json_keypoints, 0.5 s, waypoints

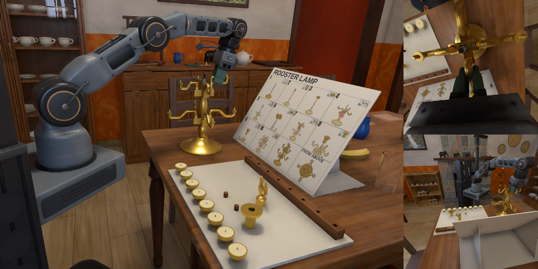R 575 -211 1035, -18 19 -96, 73 68 0, 12. Base. Camera -406 -669 1211, 83 44 -35, 48 -88 4
{"arm": {"points": [596.0, -234.6, 1151.0, 563.0, -222.1, 1035.2, 586.2, -200.6, 1035.3]}, "base": [0.0, 0.0, 0.000]}

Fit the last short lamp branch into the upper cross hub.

{"arm": {"points": [596.0, -234.5, 1132.9, 567.3, -218.3, 1017.0, 582.3, -204.4, 1017.1]}, "base": [0.4, 0.0, 0.000]}
